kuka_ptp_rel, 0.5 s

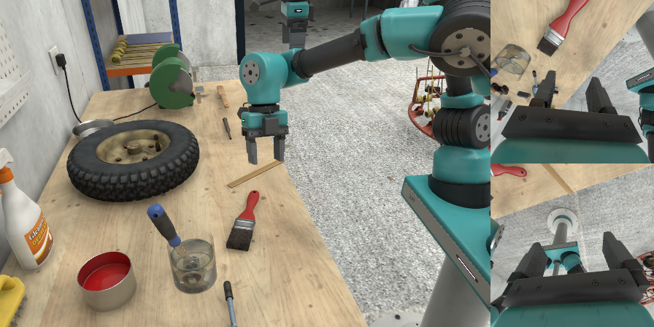R joints -19 13 89 -19 85 21, 536 -262 364, 0 0 -100, 0 -100 0, 94. L joints -33 46 82 -32 78 -29, 642 -2 174, 0 32 -95, -97 -22 -8, 53. Camera 733 700 592, -5 -85 -52, -100 8 -3

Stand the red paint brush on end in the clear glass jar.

L: PTP_REL {A1 -0.05, A2 6.13, A3 0.36, A4 -6.60, A5 -5.55, A6 -14.25}
